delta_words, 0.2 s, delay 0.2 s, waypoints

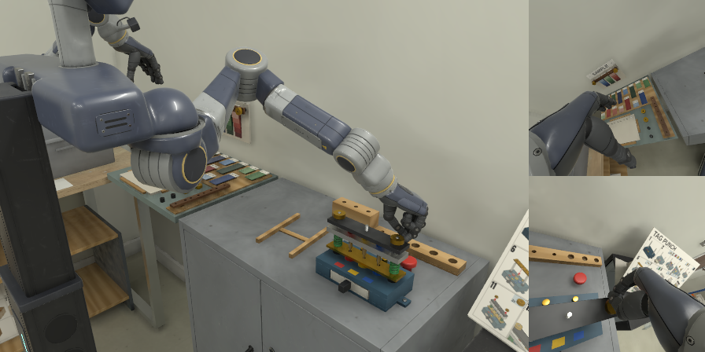R 281 496 805, 1 100 1, 99 -1 12, 0, tips 29 53 116, 22 57 125, 10 57 126, -10 43 56, -22 42 51. L -349 252 1256, 0 100 -1, -54 0 -84, 96, tips 15 12 123, 21 -106 124, 4 -106 125, -13 -107 122, -28 -104 102. Base. Camera 1555, -1 40 92, 100 2 0

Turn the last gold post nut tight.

R left 8 down 2 away 1 tipleft 1 open 38t488464508i501519502m498517500r500497509l501498505 L left 3 away 1 cw 1 B500500500
